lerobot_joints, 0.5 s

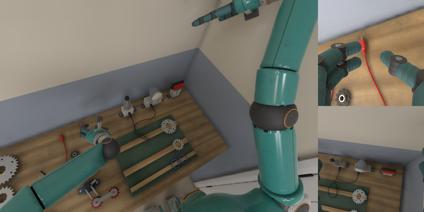R joints 162 13 93 41 -73 -103 59, 647 -156 528, 60 29 -75, 36 -93 -8, 126, tips 0 -75 146, 12 74 147, -12 74 147. L joints 123 87 -102 128 -135 74 -20, 574 310 97, 69 27 -67, -3 -92 -40, 24, tips 0 21 145, 12 -20 147, -12 -20 147. Torso joints 380. Camera 258 215 771, 43 -31 -85, -35 -92 16
{"right_j1.pos": 162.0, "right_j2.pos": 13.3, "right_j3.pos": 92.7, "right_j4.pos": 41.0, "right_j5.pos": -73.4, "right_j6.pos": -102.5, "right_j7.pos": 58.6, "right_grip.pos": 100, "right_thumb_x.pos": 0.0, "right_thumb_y.pos": -74.9, "right_thumb_z.pos": 145.6, "right_index_x.pos": 11.5, "right_index_y.pos": 73.6, "right_index_z.pos": 146.7, "right_middle_x.pos": -11.5, "right_middle_y.pos": 73.6, "right_middle_z.pos": 146.7, "left_j1.pos": 123.3, "left_j2.pos": 86.5, "left_j3.pos": -101.6, "left_j4.pos": 128.4, "left_j5.pos": -134.7, "left_j6.pos": 74.4, "left_j7.pos": -20.2, "left_grip.pos": 19, "left_thumb_x.pos": 0.0, "left_thumb_y.pos": 20.7, "left_thumb_z.pos": 145.2, "left_index_x.pos": 11.5, "left_index_y.pos": -20.4, "left_index_z.pos": 146.5, "left_middle_x.pos": -11.5, "left_middle_y.pos": -20.2, "left_middle_z.pos": 146.7, "t1.pos": 380.0}

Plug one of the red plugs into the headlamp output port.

{"right_j1.pos": 162.0, "right_j2.pos": 13.4, "right_j3.pos": 92.7, "right_j4.pos": 40.7, "right_j5.pos": -73.4, "right_j6.pos": -102.5, "right_j7.pos": 58.7, "right_grip.pos": 100, "right_thumb_x.pos": 0.0, "right_thumb_y.pos": -74.9, "right_thumb_z.pos": 145.6, "right_index_x.pos": 11.5, "right_index_y.pos": 73.6, "right_index_z.pos": 146.8, "right_middle_x.pos": -11.5, "right_middle_y.pos": 73.6, "right_middle_z.pos": 146.8, "left_j1.pos": 119.7, "left_j2.pos": 104.0, "left_j3.pos": -104.3, "left_j4.pos": 126.7, "left_j5.pos": -137.6, "left_j6.pos": 59.8, "left_j7.pos": -32.1, "left_grip.pos": 19, "left_thumb_x.pos": 0.0, "left_thumb_y.pos": 20.8, "left_thumb_z.pos": 145.2, "left_index_x.pos": 11.5, "left_index_y.pos": -20.5, "left_index_z.pos": 146.5, "left_middle_x.pos": -11.5, "left_middle_y.pos": -20.1, "left_middle_z.pos": 146.8, "t1.pos": 379.9}
